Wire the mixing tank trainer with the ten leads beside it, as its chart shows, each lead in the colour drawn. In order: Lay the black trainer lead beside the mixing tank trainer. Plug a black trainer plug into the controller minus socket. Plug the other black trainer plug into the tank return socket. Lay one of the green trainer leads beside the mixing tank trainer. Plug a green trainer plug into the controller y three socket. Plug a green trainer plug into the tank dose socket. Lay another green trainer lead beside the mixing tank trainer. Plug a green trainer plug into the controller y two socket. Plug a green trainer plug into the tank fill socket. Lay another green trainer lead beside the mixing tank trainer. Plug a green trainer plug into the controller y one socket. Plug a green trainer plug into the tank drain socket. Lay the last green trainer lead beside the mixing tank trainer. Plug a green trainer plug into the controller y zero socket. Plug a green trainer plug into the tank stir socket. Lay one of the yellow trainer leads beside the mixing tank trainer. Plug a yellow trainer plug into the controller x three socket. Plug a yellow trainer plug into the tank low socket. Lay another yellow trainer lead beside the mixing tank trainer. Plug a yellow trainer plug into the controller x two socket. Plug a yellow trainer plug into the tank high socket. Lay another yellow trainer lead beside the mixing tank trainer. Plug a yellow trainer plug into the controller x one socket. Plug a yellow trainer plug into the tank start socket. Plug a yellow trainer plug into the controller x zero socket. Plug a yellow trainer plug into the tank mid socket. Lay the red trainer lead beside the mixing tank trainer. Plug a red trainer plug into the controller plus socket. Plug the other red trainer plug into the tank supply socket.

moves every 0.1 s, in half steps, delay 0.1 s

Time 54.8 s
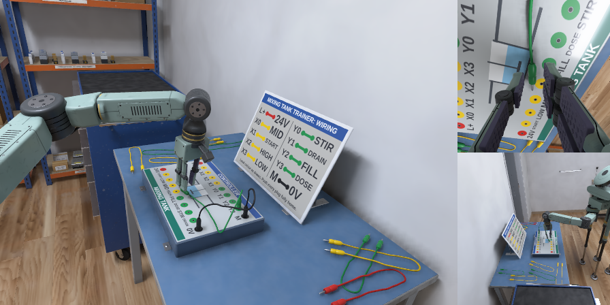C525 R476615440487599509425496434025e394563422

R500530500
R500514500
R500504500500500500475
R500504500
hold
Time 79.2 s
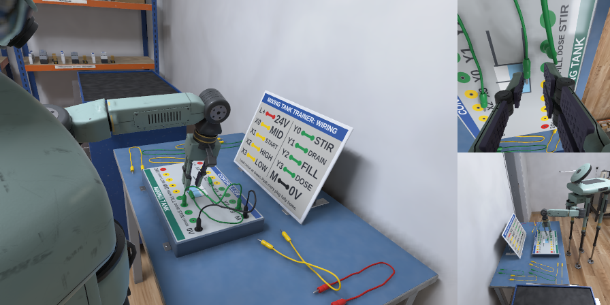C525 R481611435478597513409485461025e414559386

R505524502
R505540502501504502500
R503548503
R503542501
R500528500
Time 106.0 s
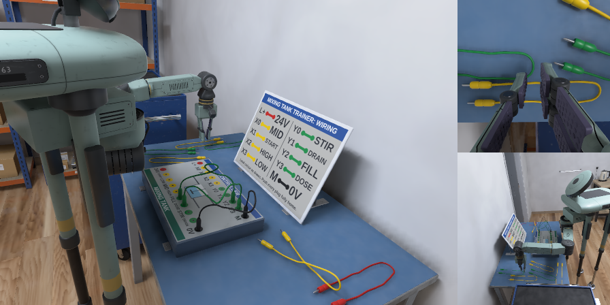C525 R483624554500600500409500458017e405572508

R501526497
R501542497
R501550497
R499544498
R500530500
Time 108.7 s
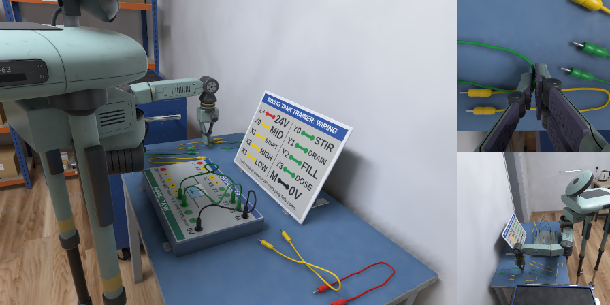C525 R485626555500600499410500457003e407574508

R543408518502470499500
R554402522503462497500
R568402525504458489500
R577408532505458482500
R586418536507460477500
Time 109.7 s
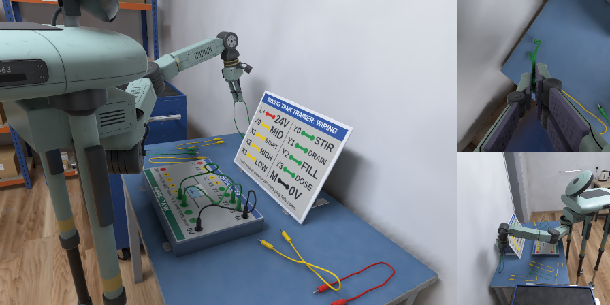C525 R520579569530594514461526411003e435555508

R533422494509486470500
R519428494507494477500
R510438489506498484500
R502450486504500489500
R500468485
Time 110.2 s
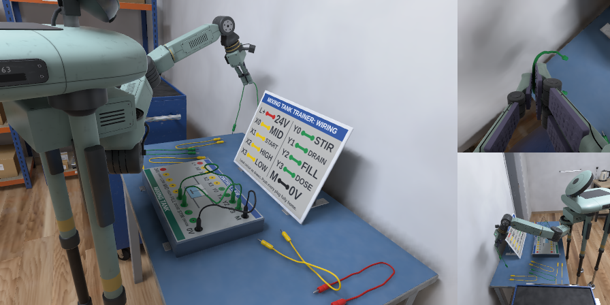C525 R526560567548585524477538410003e431550506

R501482488501500497500
R502492495
hold
hold
hold
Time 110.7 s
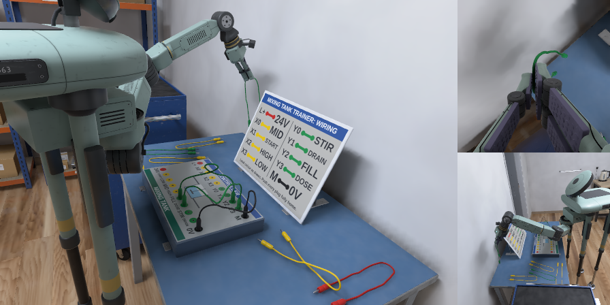C525 R526557565549583524478539411003e429548505

hold
hold
B495500500
B485500500
B474500500
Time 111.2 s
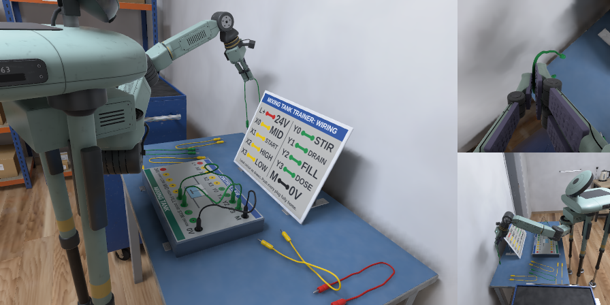C525 R526557564549584524478539411003e429548505

B464500500
B456501499
B448501499
B442501499
B437501500
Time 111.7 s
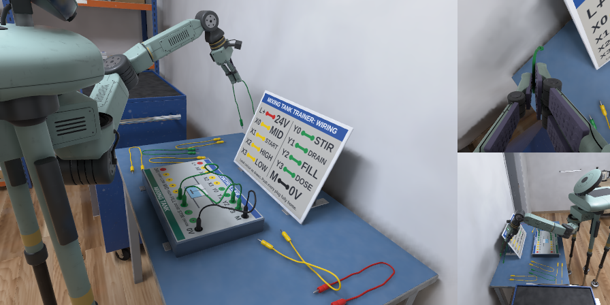C525 R510557548549584524477539411003e415548491

R499498498 B433501500
B431501499
B429501499
B432501499
B435501500
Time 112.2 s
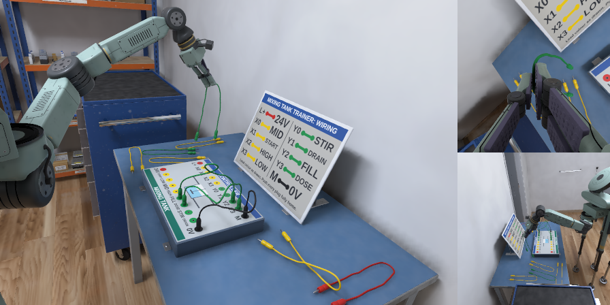C525 R484556522550583524477540411003e390548465

B440501500
B445501500
B453501499
B460501499
B470501500
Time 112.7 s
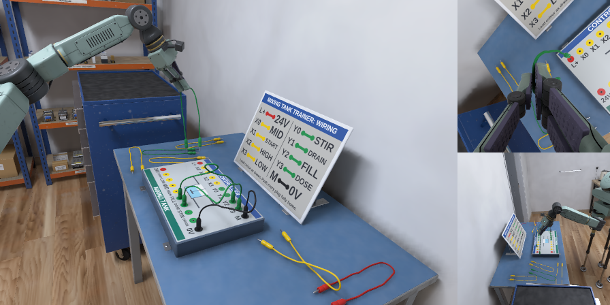C525 R464556501550583524477540411003e368548444

B480500500
B491500500
hold
hold
hold
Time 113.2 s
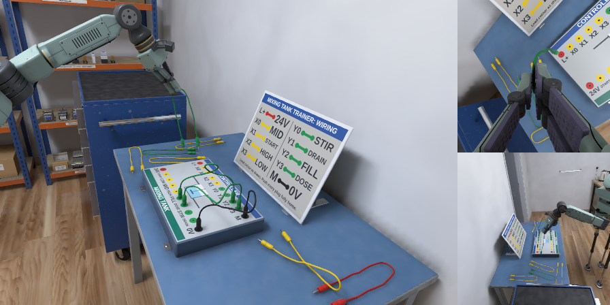C525 R459556496550583524477539411003e362548437

hold
hold
hold
hold
hold
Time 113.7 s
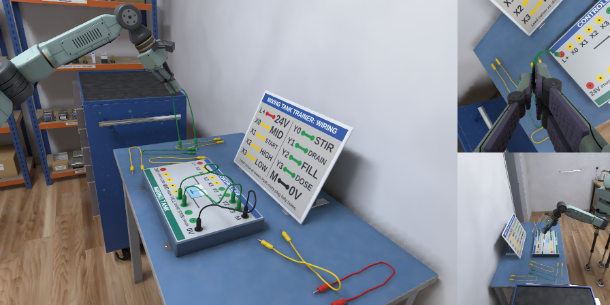C525 R459557496550583524477539411003e362548437

hold
hold
hold
hold
hold
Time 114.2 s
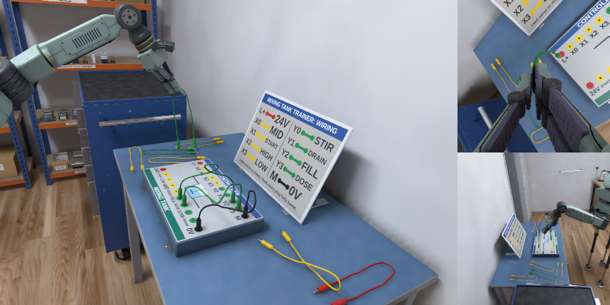C525 R459557496550583524477539411003e362548437

hold
hold
hold
hold
hold
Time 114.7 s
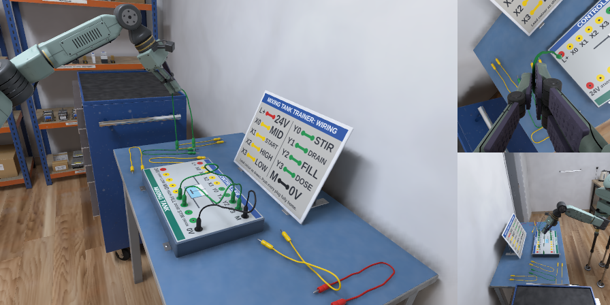C525 R459557496550583524477539411003e362548437

hold
hold
hold
hold
hold
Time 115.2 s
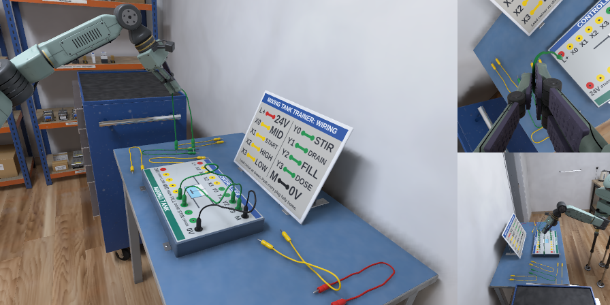C525 R459557496550583524477539411003e362548437

hold
R500504491498498501500
R501508482496494500500
R504520474488480497500
R508534468475462493500
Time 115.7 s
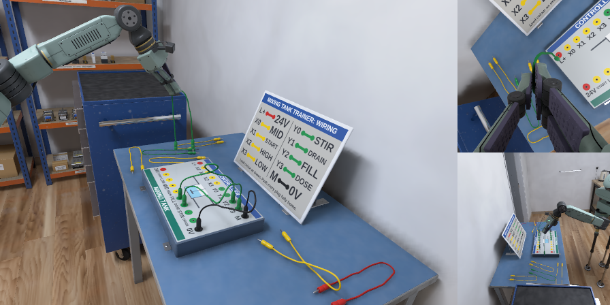C525 R459558494549584524481537409003e361548437

R515542454469450494500e495522509
R522544440465446496500e504520509
R528546429464444498500e512504503
R531548421464444503500
R539554411471456508500e539508505
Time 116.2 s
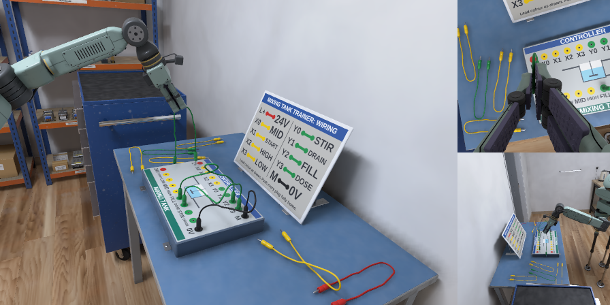C525 R464568482543588521522513403003e360551438

R544556406478472514500e553518507
R547558403484486518500e564512502
R546560401488494523500
R547564403487500525500
R546572406486500528500
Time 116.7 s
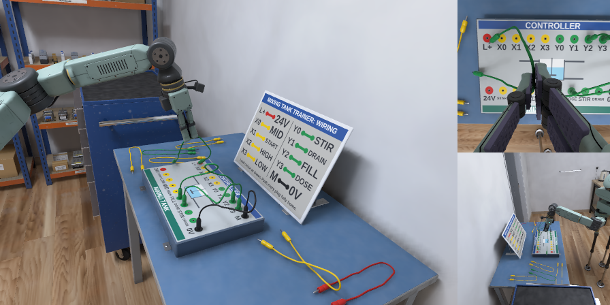C525 R477585454524596512544500410003e373552439

R544576415488500527500
R538578422489500525500
R531572436490500517500
R526564445493502514500
R520550461495502509500e529512492
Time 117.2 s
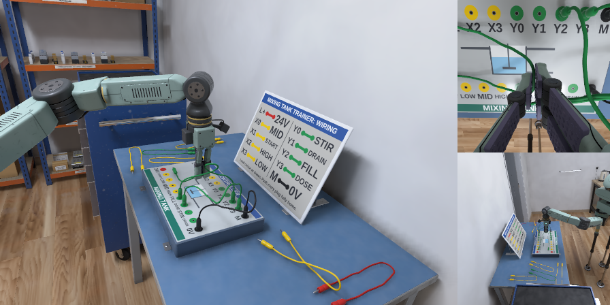C525 R487604434503600502544500410003e395557436

R513542470
R507528482
R506518489500500500522
R504508494
hold
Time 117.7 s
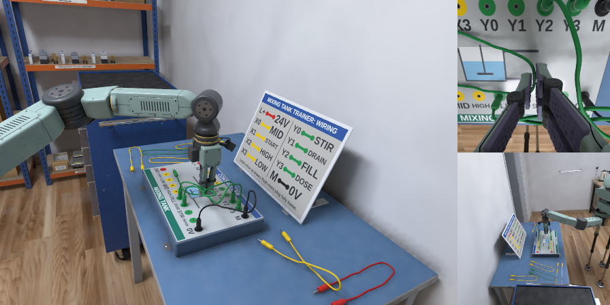C525 R490613428500600500544500410007e400560435

hold
hold
hold
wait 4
R501500502
hold
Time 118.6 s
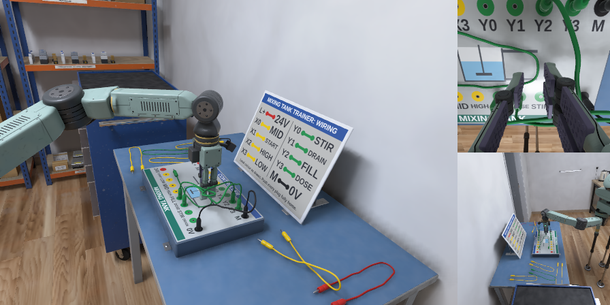C525 R490613428500600500544500410025e400560435

hold
hold
R500482500
R500462500500502500500
R501430502501512502500
R501410506503526503500
